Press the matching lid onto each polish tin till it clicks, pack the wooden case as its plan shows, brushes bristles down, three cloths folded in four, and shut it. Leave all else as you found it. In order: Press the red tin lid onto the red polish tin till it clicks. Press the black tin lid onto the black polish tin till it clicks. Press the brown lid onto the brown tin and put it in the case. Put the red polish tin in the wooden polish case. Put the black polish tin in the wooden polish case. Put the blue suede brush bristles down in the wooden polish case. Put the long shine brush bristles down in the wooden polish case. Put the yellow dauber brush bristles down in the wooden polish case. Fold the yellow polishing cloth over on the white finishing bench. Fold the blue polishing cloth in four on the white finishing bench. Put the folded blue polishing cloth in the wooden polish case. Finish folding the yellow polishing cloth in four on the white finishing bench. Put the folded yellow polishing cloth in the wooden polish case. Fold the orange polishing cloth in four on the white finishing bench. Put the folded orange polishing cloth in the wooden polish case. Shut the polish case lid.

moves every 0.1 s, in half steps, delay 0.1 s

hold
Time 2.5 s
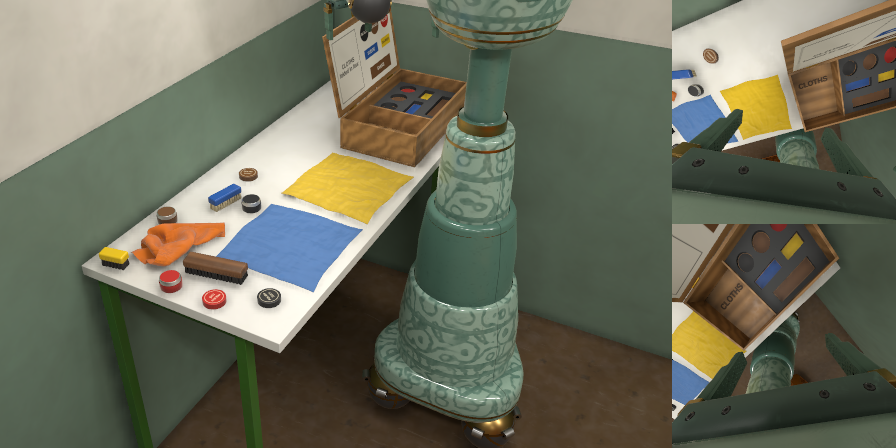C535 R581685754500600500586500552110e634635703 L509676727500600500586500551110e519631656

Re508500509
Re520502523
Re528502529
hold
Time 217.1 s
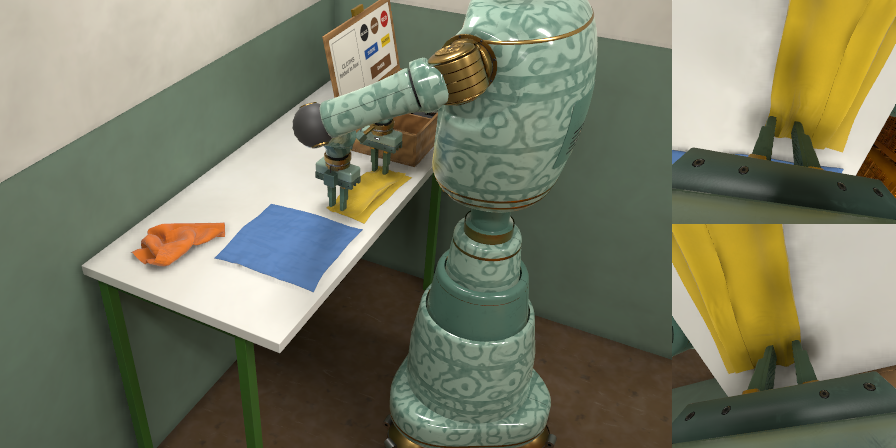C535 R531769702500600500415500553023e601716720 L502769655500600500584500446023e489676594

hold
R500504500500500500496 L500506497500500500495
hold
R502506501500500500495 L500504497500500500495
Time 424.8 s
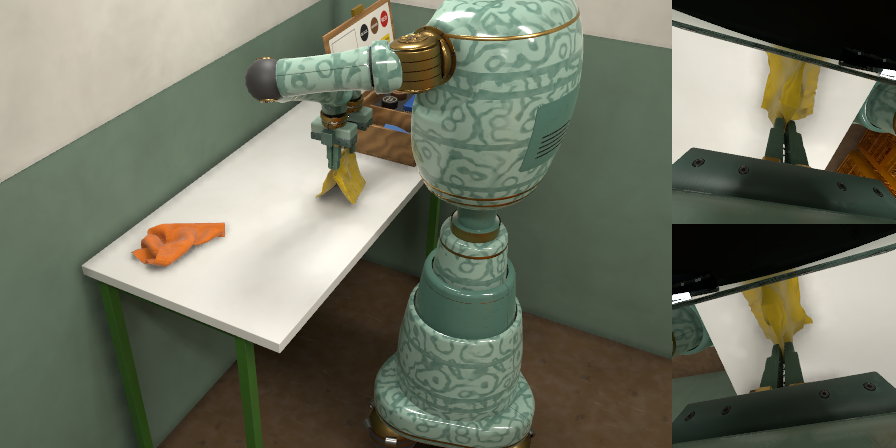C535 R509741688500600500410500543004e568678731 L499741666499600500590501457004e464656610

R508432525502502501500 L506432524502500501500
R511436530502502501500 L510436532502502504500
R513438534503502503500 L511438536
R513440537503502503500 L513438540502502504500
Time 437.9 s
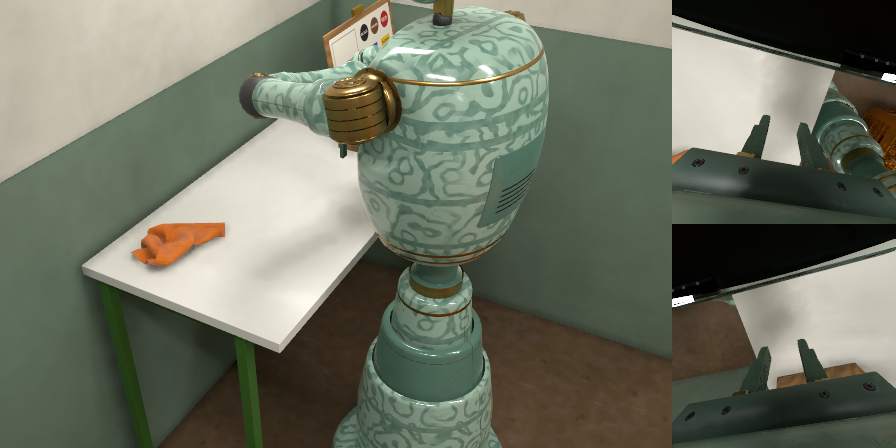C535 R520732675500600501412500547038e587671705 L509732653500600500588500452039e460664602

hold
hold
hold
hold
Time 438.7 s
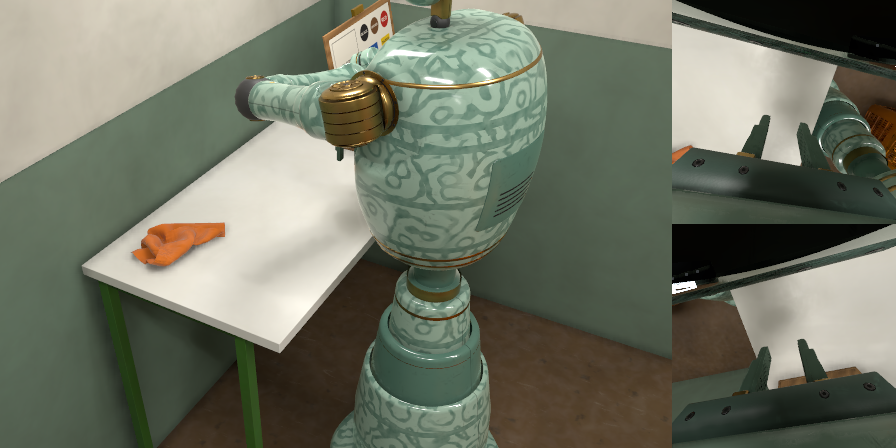C535 R520732674500600501412500547038e586671704 L507732651498600499586501449039e459664600

L444506470499522510503
L429510463498528514500
L420512458497534516500
L419510457497536516500
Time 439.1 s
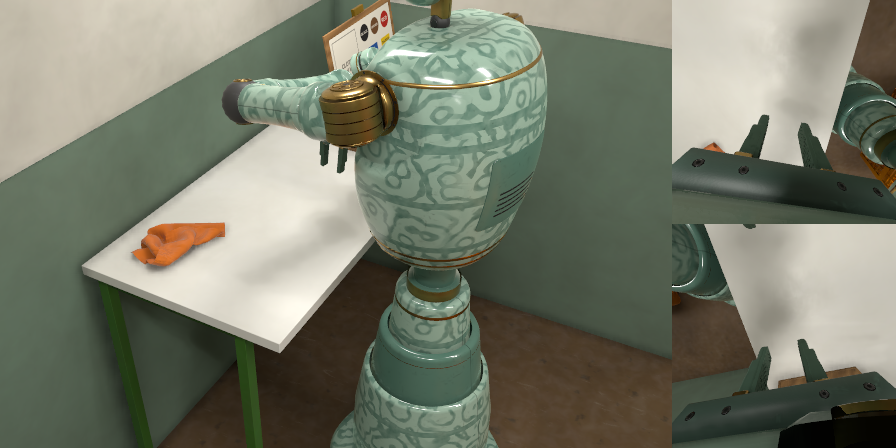C535 R520732674500600501412500547038e586672704 L492734643489599500572508431042e451663593

L417510458496534517500
L417510458497534519500
L419510457499534517500
L419510457497534516500
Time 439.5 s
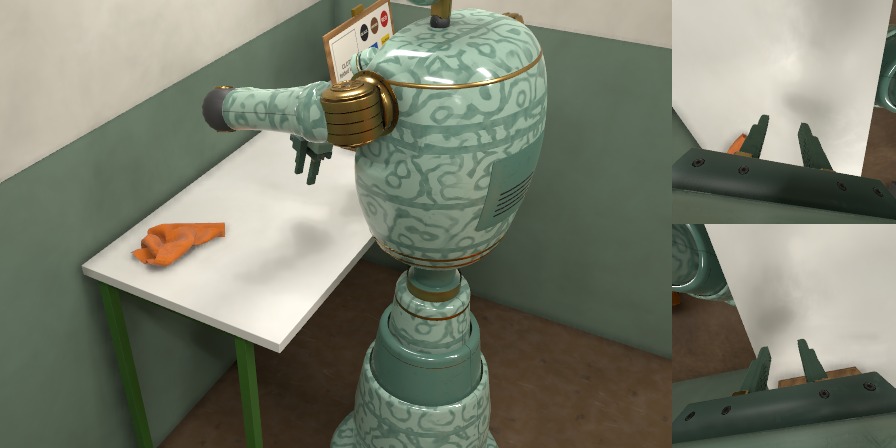C535 R520732674500600501412500547038e586672704 L474737634477597503552515416042e443663582

L419510460496534517500
L419510460496534517500
L420510458497534519500
L417510458499534517500
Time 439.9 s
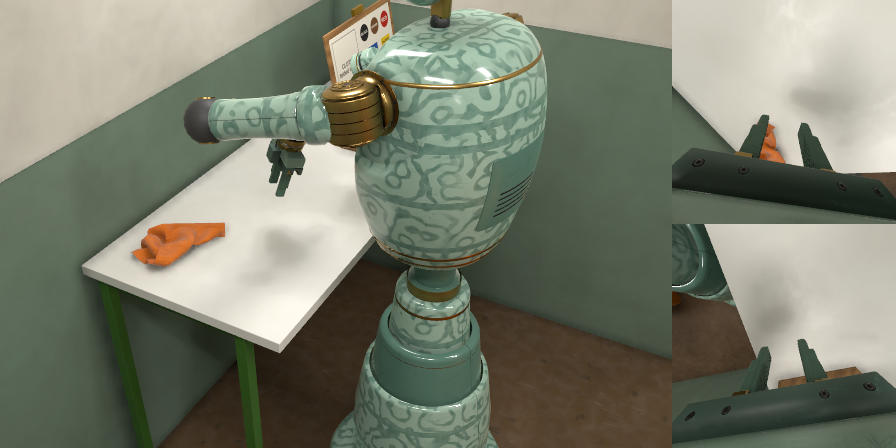C535 R520732674500600501412500547038e586672704 L458739626467594508527517405042e436663568

L417510458499536517503
L419510460497536516500
L419508460496534517500
L419508460497534519500
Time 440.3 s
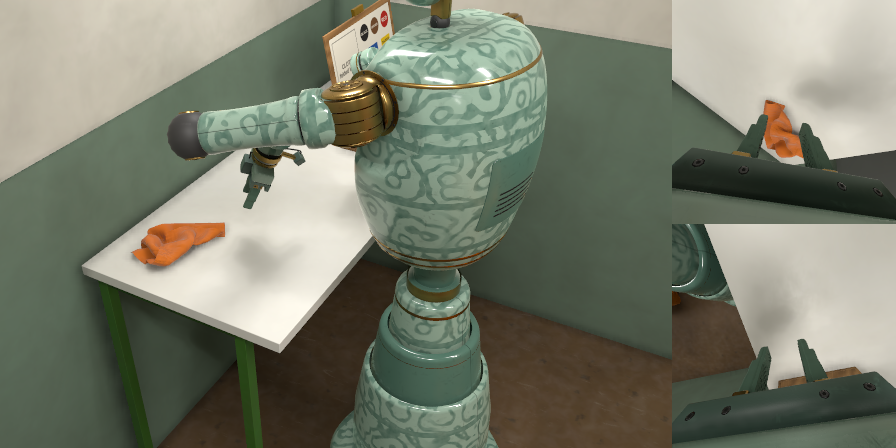C535 R520732674500600501412500547038e586672704 L442741618460591514504517402045e432662553

L422510459499534517500
L429508463498532514500
L439506469497528513500
L457504479499520510500
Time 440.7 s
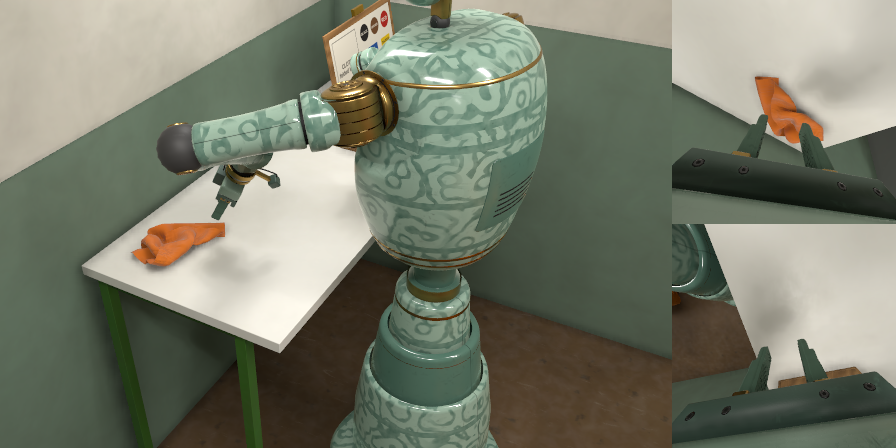C535 R520732674500600501412500547038e586671704 L428743611455586522480514403045e431661539

L474502488499512507500
L488500492
hold
L500500500
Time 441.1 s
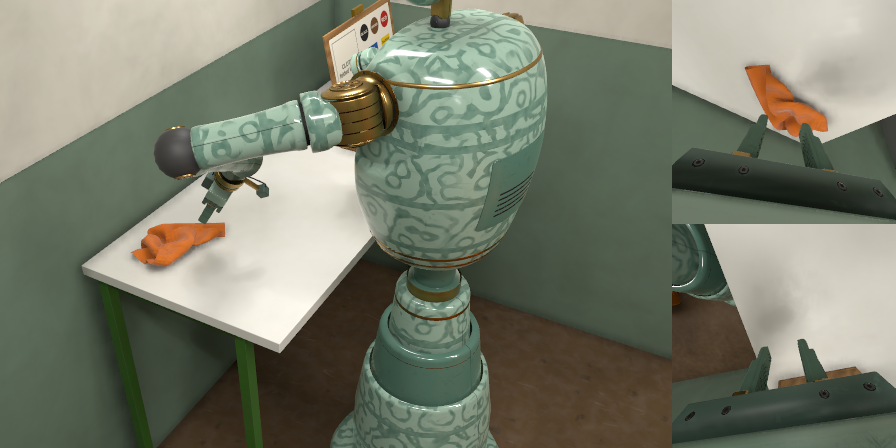C535 R520732674500600501412500547038e586671704 L424743609453585525474513404045e431660535

hold
hold
L502502504500498497500
L502504510498496493500
L503510518496492486500
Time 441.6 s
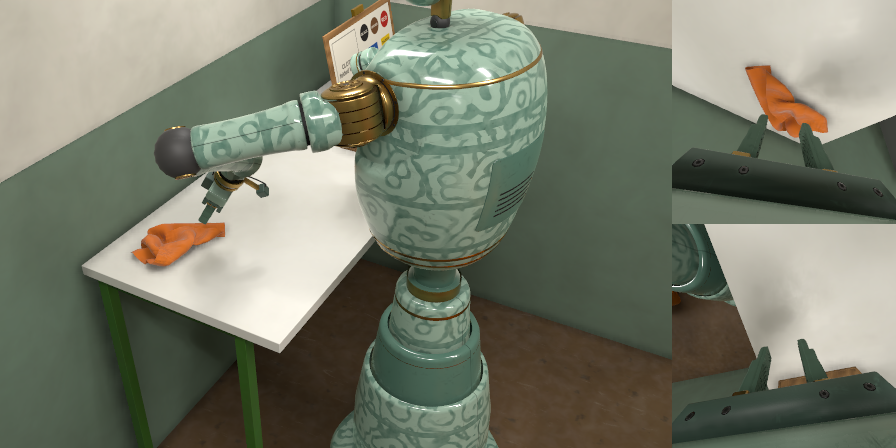C535 R520732674500600501412500547038e586671704 L424744610455586523476513404045e431660537

L504514527493490481497
L504518535491486477500
L507520541492484472500
L509520542491484471500
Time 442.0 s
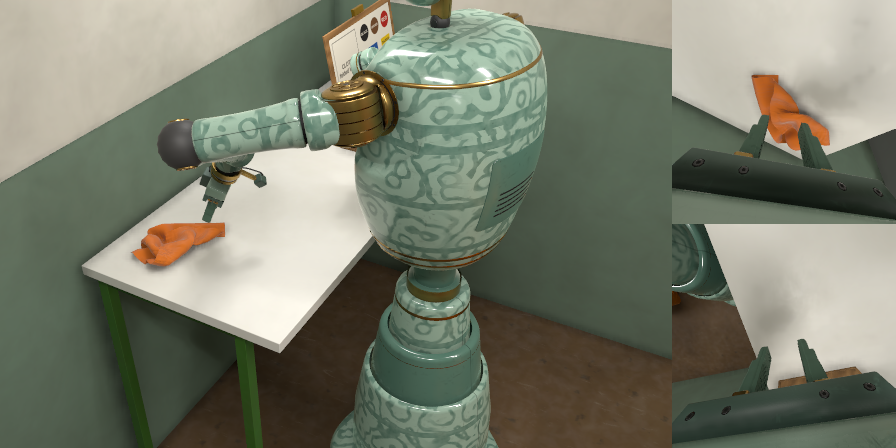C535 R520732674500600501412500547038e586671704 L425748617468594515487511401042e431661547

L507520541491484471500
L506518542491482471500
L507518541491482471497
L507516538491484474500
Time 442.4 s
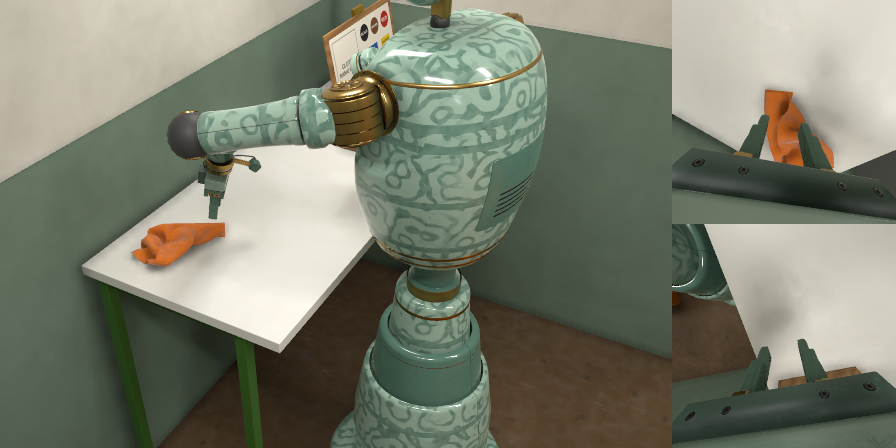C535 R520732674500600501412500547038e586671704 L426752626487599505501505400040e434663559

L507516532493488478500
L506510524496492483500
L505506512498494490500
L503502505
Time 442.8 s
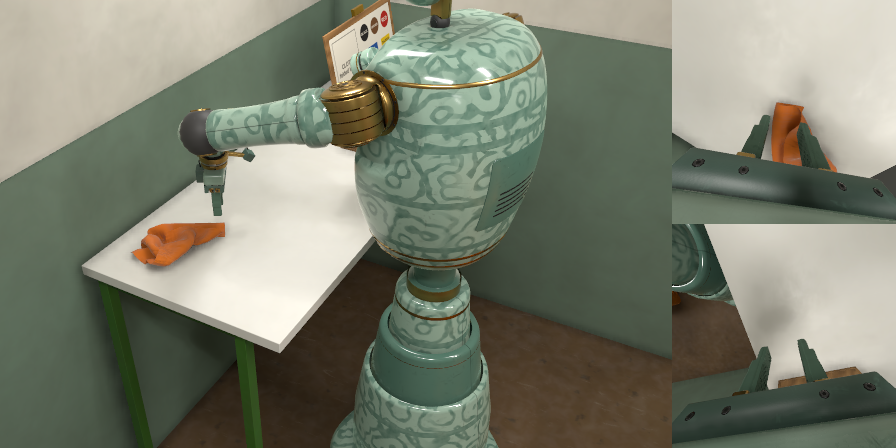C535 R520732674500600501412500547038e586671704 L427755631500600500509500400039e437666567

hold
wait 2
L500502500
L498508499
L497516500
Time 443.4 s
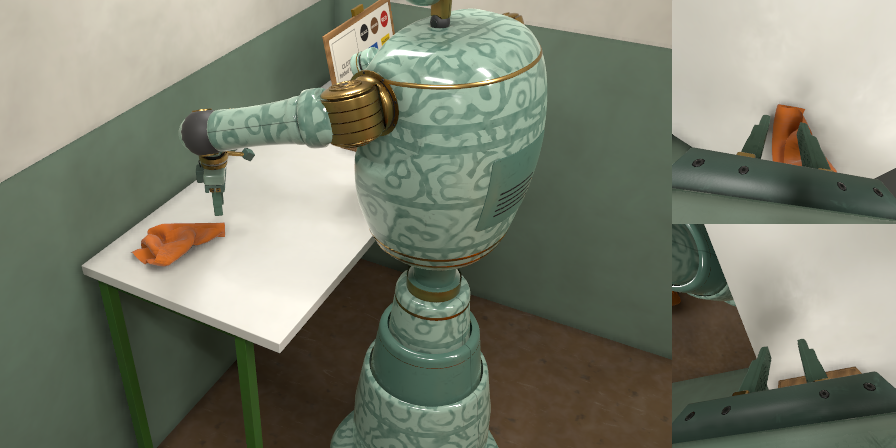C535 R520732674500600501412500547038e586671704 L427755631500600500509500400039e437667568

L496524502
L497532503
L496536502
L496534502
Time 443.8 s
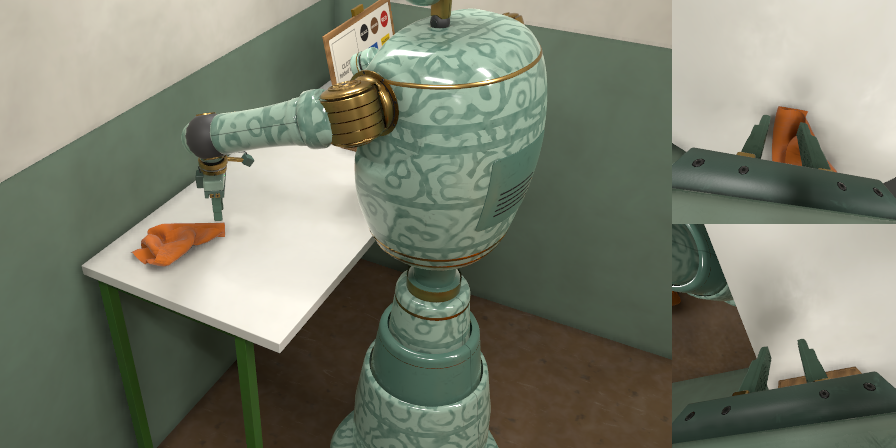C535 R520732674500600501412500547038e586671704 L426761632500600500509500400039e440671570

L499528502500500500500
L499520502
L499512502
hold
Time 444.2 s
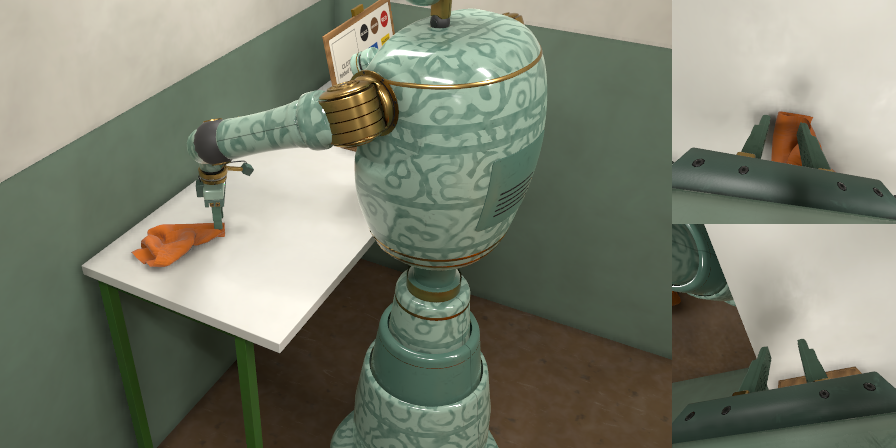C535 R520732674500600501412500547038e586671704 L426766632500600500509500400039e442675572

hold
hold
hold
L500502500
L500504500
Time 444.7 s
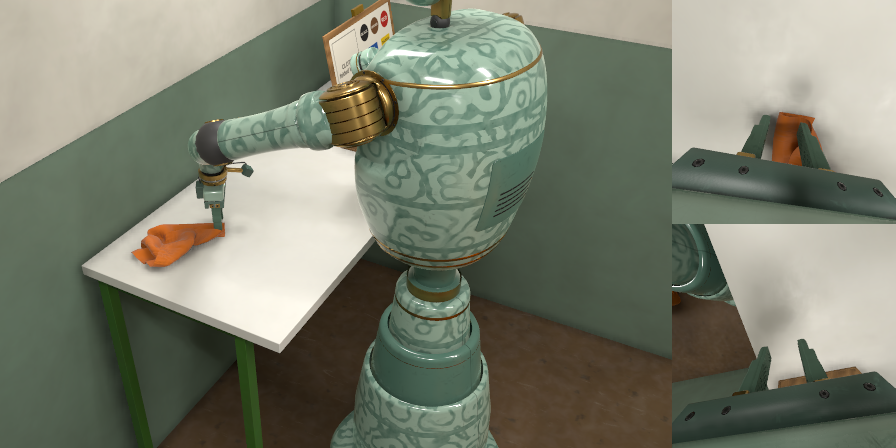C535 R520732674500600501412500547038e586671704 L426767632500600500509500400039e442675572

L501506498
L501504498
L501504498
L500504500
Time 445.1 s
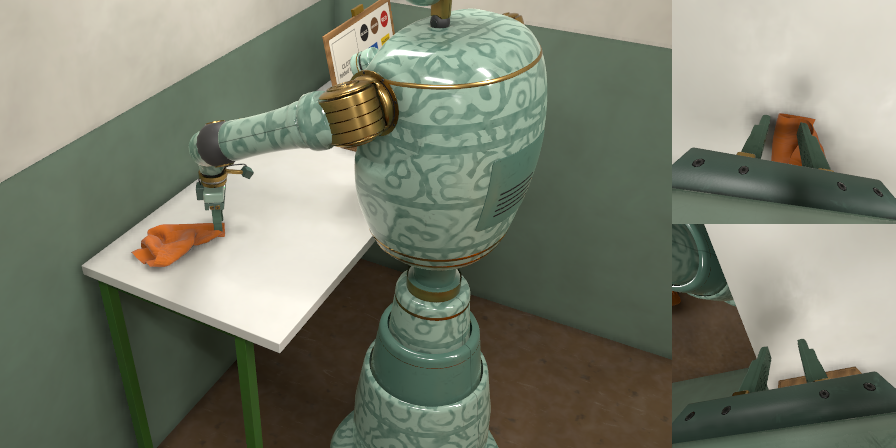C535 R520732674500600501412500547038e586671704 L426768632500600500509500400039e443676572

L500504500
L500504500
L500504500
hold
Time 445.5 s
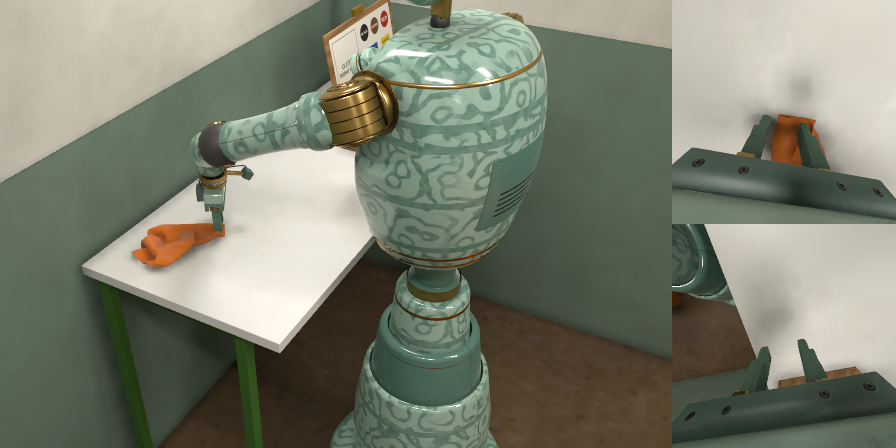C535 R520732674500600501412500547038e586671704 L426769632500600500509500400039e443676573

hold
L501504498500500500494
hold
hold
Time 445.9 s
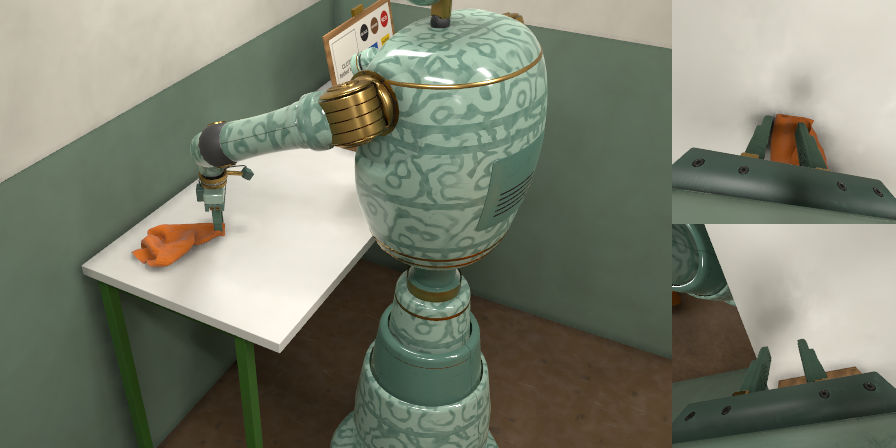C535 R520732674500600501412500547038e586671704 L426769632500600500509500400033e443676573

hold
L500502500501500498495
L500504500
L500504500500500500493
hold
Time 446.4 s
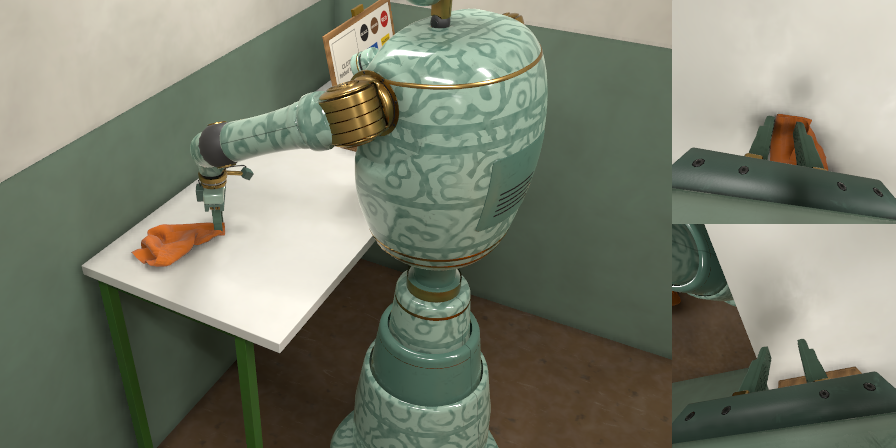C535 R520732674500600501412500547038e586672704 L426769632500600500509500400021e444677573

L501504498502500501496
hold
L501504498500500500494
hold
